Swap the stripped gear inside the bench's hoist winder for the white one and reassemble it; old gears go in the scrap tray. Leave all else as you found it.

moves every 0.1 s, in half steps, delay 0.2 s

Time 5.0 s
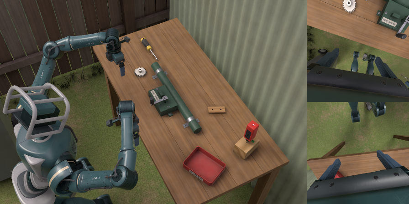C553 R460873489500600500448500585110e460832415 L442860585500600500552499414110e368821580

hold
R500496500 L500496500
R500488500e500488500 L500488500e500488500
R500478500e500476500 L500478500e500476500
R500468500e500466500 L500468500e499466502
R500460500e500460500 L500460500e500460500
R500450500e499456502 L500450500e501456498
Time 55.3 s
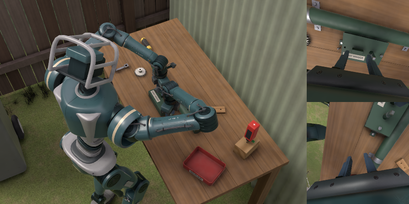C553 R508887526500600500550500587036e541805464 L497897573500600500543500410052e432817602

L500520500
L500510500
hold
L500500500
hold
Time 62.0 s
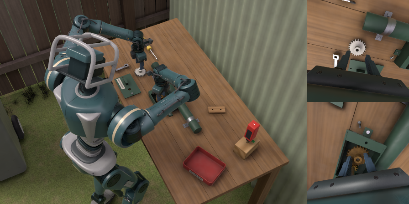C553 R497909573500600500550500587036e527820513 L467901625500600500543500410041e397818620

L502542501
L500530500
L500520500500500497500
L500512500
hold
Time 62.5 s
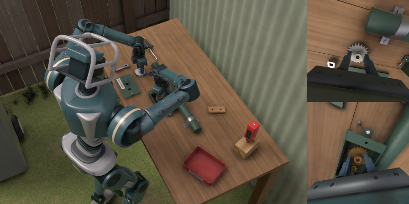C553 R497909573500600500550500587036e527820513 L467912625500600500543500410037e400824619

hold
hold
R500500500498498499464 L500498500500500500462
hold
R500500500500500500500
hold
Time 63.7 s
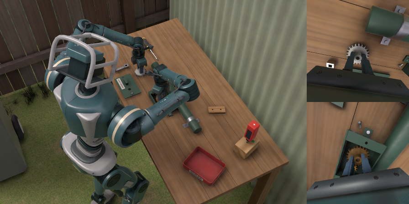C553 R497909573500600500550500587021e527820513 L467913625501600500543500410021e399824619

R500428500e501454488 L508448486e501466498
R500420500 L520442463502502501500
R509426482 L535450436502504501500
R525446446 L546470417500506500500
R539466417 L554488408499508502500
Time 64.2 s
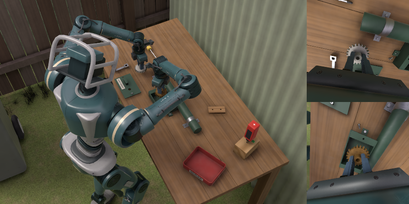C553 R497892573500600500550500587021e528810510 L469900622501600500543500410021e399817619

R546482405 L556496405499508502500
R547490403 L553498405500506500500
R546494402e529490397 L553496405500506500500e568494466
R547496400e521494391 L554498408500508500500e570496462
R547496400 L554500408500508500500e568504458
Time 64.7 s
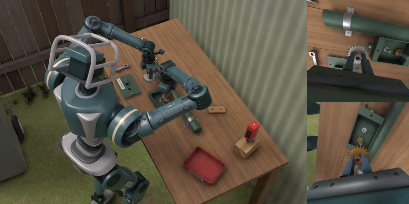C553 R507883552500600501549500587021e538804488 L483896597500600500537500407021e414815614

R547498400 L548508416498506499500e560508460
R547500403 L538518436498504499500
R544506403 L523524459500504500500
R544510403e483554375 L510524483
R547514403e471558381 L502516497
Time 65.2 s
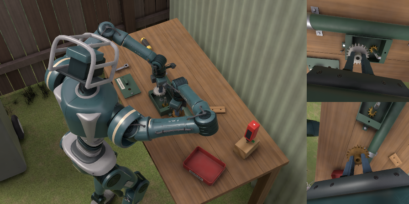C553 R520882525500600501549499587021e541806456 L496898575500600500531500405021e432816603

R547518403 L499508502
R544518403
R546518402
R547520403
R546522405
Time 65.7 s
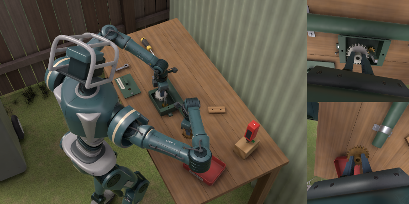C553 R532886499500600500549500587021e531820424 L497901572500600500530500405021e434818601

R539526417
R530532440
R519530464
R508524483
R502514497500500500500
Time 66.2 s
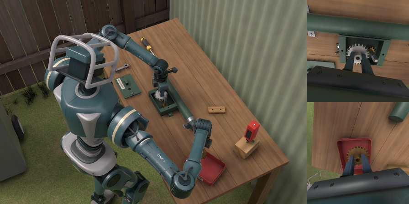C553 R543893476500600500549500587021e515831406 L497901572500600500530500405021e434818601

hold
hold
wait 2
R500500500
L502504501
L503510500
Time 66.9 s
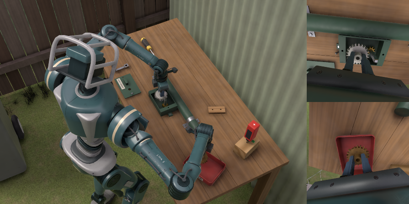C553 R544896474500600500550500587021e514832405 L497901572500600500530500405021e434818601

L503512500
L502510501
L499510502
L500510500
L500512500
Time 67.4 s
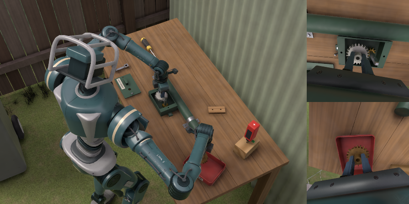C553 R544896474500600500549500587021e514832405 L498904573500600500530500405021e434820601

L500512500
L500510500
L501510498
L501510498
L500510500
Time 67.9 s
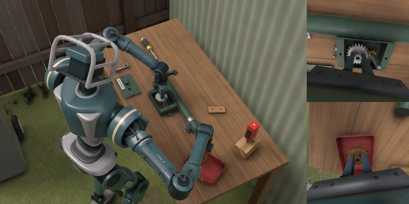C553 R544896474500600500550500587021e514832405 L498907573500600500530500405021e435822601

L500510500
L500512500
L500512500
L500510500
hold
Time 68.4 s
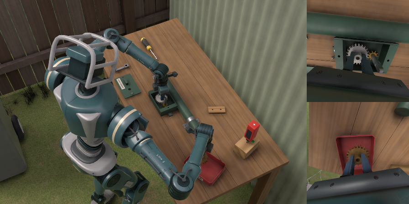C553 R544896474500600500550500587021e514832405 L497910573500600500530500405021e435824601

hold
L501502498500500500510
L501502498500500500507
hold
hold
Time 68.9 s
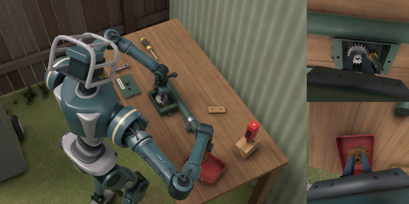C553 R544896474500600500550500587021e514832405 L498911572500600500530500405028e435824600

R500504500 L499496502
R500528500 L499484502
R500550500e514484511 L500468500
R500554500 L500450500
R498548499 L499442502498498499500
R500534500 L492454504493486500500
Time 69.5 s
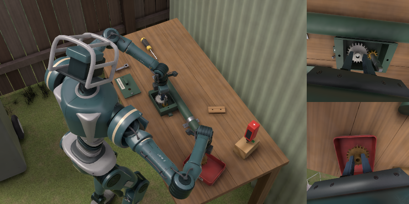C553 R544902474500600500550500587021e516830406 L498908573500600500530500405028e435822601

R500522500 L484474508483472502500
L478492513472452504500
R500502500 L475502517465438504500
R500502500 L475508517462432504500
L476510515462432504500e440528538
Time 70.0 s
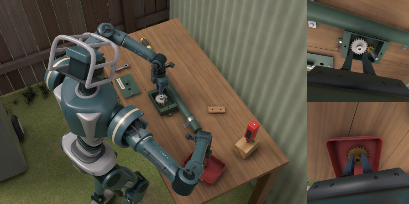C553 R544910474500600500550500587021e518828408 L495898574500599488550490414028e428819606

L478510516464432505500e436524532
L480508517464432505500e427526531
Re503494502 L480506517462432504500e427528528
L480506520462432504500e423528523
L482508521462432504500e424526518
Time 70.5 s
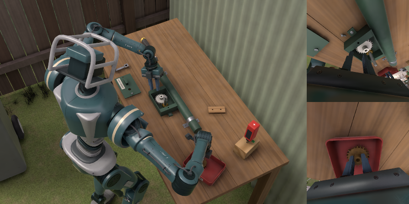C553 R544910474500600500550500587021e518828408 L488900579514590458591471469028e411827616

L482508521462432504500
L483508522462430504500
L486508522462430504500
L489512522462432504500
L491514518464434505500
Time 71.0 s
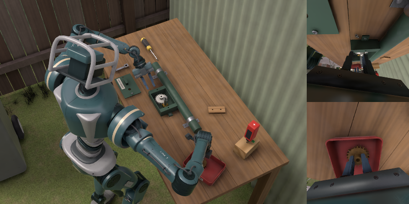C553 R544910474500600500550500587021e518829408 L483902585543573447588477541028e390834620

L495516514469446505500
L498518509479462502500
L499524504490480500500
L500528500
L502524501500500500500
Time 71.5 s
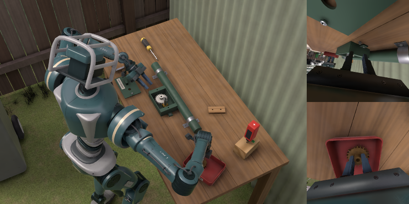C553 R544910474500600500549500587021e518828408 L481906590567561458554499584028e377838620

L503516500
L501508498
L500502500
hold
hold
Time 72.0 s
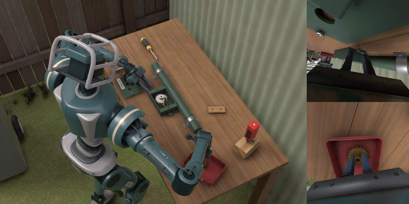C553 R544910474500600500550500587021e518828408 L481911590568560459552500586028e378842619

L500500500500500500489
L503504500500498500500
L504508498500494500500
L505512496499492502500
L505510496
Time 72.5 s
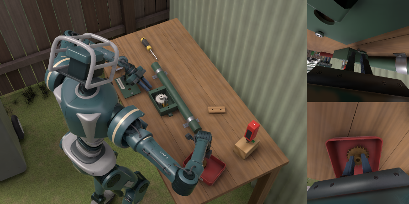C553 R544910474500600500549500587021e518828408 L481912590569560460551500586017e378842619

L504510498500498500500
L504510498
L504508498
L501508498
L500508500
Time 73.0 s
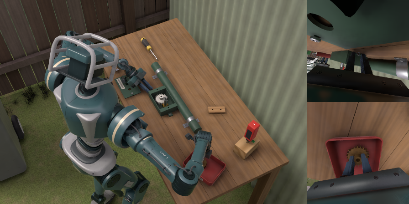C553 R544910474500600500550500587021e518828408 L482914589570560462548500588017e380843619

R500500500 L500500500
hold
hold
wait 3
R500500500500500500519 L500500500500500500483
hold
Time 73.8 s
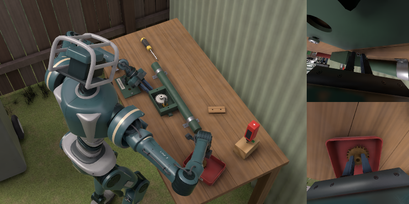C553 R544910474500600500550500587021e518829408 L482915589570560462548500588017e380843619

hold
hold
hold
R500492500 L500484500
R500480500 L497466500502500501500
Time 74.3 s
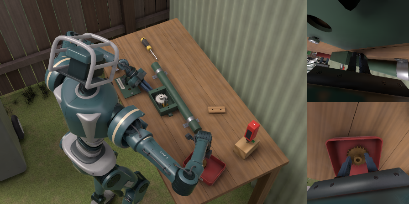C553 R544910474500600500550500587040e518829408 L482915589570560462548500588010e380843619

R500470500 L482456507510506510500
R502462501 L463456520522514521500
R518448506500512500500 L439462535538524536500e506386505
R539436514500528500500 L420470548551532548500e504400498
R556428519500546500500 L409478559558534556500e498436496
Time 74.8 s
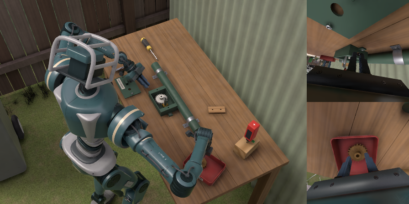C553 R544903474500600500550500586040e516829407 L477905592561571464554496584010e380830621

R563426522500562500500 L404488566561536558500e501462496
R565426523500568500500 L404498568561536555500e515472496
R566428522500570500500 L407510565558536556500e523490499
R568426523498570499500 L422520554550530547500e523510502
R567428524498570499500 L443530543538522536500e526520502
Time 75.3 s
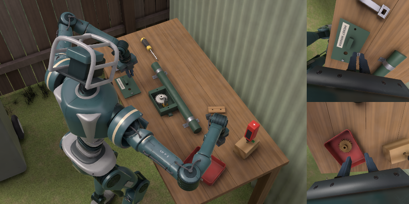C553 R560883479500600501586500550040e522827412 L452901607510600500582492557010e380813620

R567426524500570497500 L468532523523512522500e520520503
R568428523501570498500 L488530506e513518502
R571432522500570500500 L497524500e506512502
R574436525498570499500 L500518500e504508501
R579444528498572499500 L502510501
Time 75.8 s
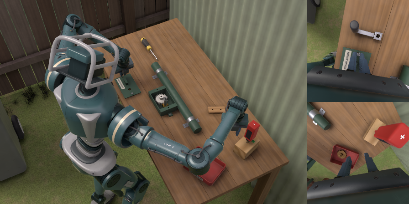C553 R578863485500600501599500486040e532820425 L442909615489596524590500544010e386817621

R581452528500570497500
R572468524500558497500
R558486519500544497500
R536504509500524500500
R515514504500508500500
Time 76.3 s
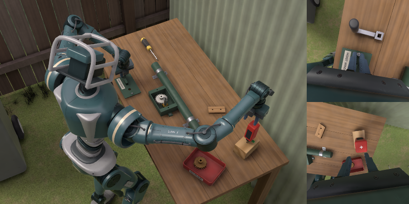C553 R598850492500600500574500432040e540811445 L442911615489596524590500544010e387818621

R503512500
hold
hold
hold
L500504497
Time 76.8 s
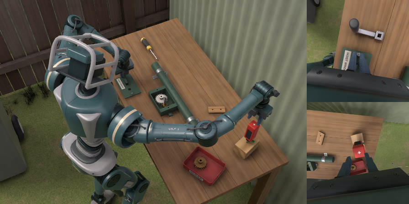C553 R601852493500600500569500427040e541811450 L442910615489597524590500544010e387818621

L499510494e493514502
L498510496e490520503
L498506499e497516500
R500502500 Le497508500
L501502498
hold
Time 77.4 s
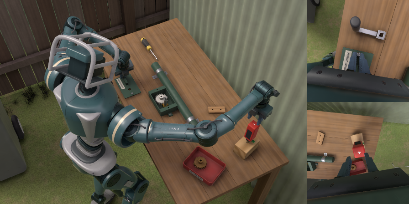C553 R601852493500600500569500427040e541810450 L441912614489597524590500544010e386821621

hold
hold
L502502501
hold
L500504500
L500504500
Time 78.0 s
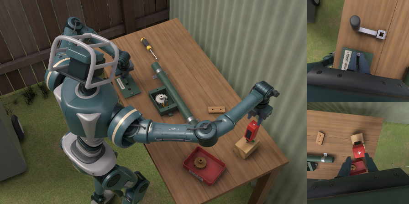C553 R601852493500600500569500427040e541811450 L442913614489596524590500544010e386822621

L500506500
hold
L500502500
hold
hold
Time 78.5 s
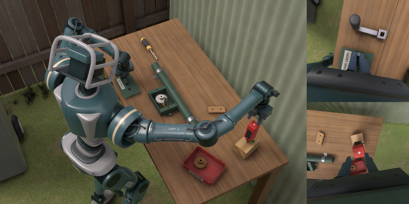C553 R601852493500600500569500427040e541811450 L442914614489597524590500544010e386822621

L500500500500502500510
L500500500500502500505
L500500500500500500500
hold
hold
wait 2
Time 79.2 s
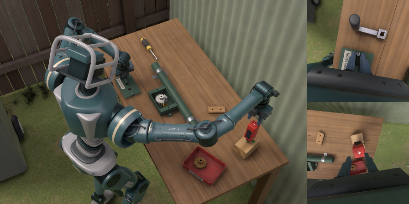C553 R601852493500600500569500427040e541811450 L442914614489597524590500543015e386822621

hold
hold
hold
hold
hold
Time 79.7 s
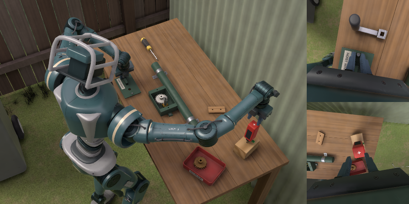C553 R601852493500600500569500427040e541811450 L442914614489597524590500543015e386823621

hold
hold
hold
hold
hold
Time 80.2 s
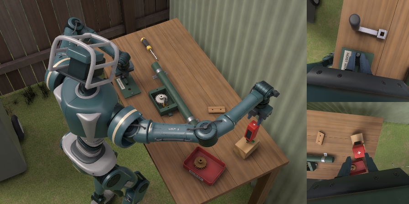C553 R601852493500600500569500427040e541811450 L442914614489597524590500543015e386823621

hold
hold
hold
hold
hold
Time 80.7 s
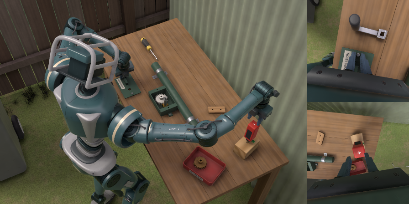C553 R601852493500600500569500427040e541811450 L442914614489597524590500543015e386822621

hold
R500500500500500500526 L500500500500500500505
hold
hold
hold
hold
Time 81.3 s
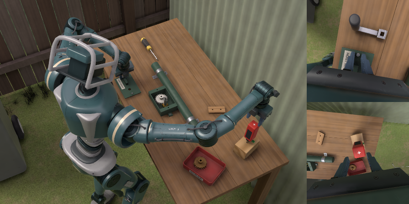C553 R601852493500600500569500427057e541811450 L442914614489597524590500543020e386822621

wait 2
L500492500
L500480500
L500468500
R500502500 L500462500
R501528498 L501466498497514500500
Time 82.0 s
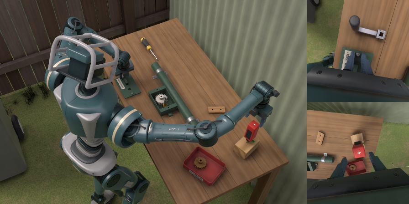C553 R601852493500600500569500427066e541811450 L442912614489597524590500543020e386822621

R501560498 L504472495493532502500
R501574498 L504476491491554506500
R501570498 L508476486488572506500
R498558499 L510478483486580505500e485480496
R500548500e500508497 L512478481485582506500
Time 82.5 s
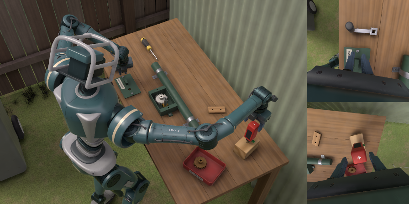C553 R601863493500600500569500427066e541815449 L442903613493597522598503521020e381817621

R500538500 L510480480485582506500
R500524500 L508482479485582506500
R500514500 L507488480485584506500
L509494482485582506500
L506502485488570506500
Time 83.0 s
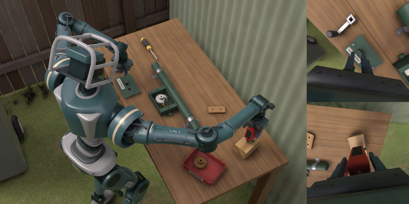C553 R601875493500600500569500427066e541818448 L445897608501599510585505447020e378813620

L503510490490552503500
L501518496494530501500
L501524498
L500518500
hold
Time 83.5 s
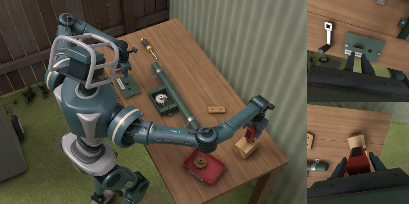C553 R602876493500600500569500427066e541818448 L446899604500600500544500410020e379815621

hold
L500500500500500500532
hold
hold
hold
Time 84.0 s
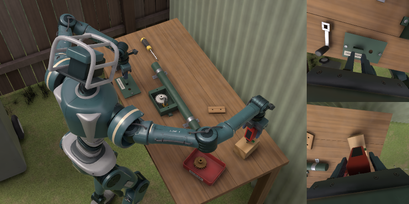C553 R601875493500600500569500427066e541818448 L446901604500600500543500410024e379816621

hold
hold
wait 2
L500502500
L501520498e513502500
L502542494
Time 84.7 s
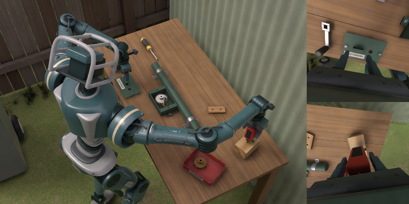C553 R602875493500600500569500427066e541818448 L446901604500600500543500410052e379816621

L502548497
L501544498
L500532500
L500522500
L500512500
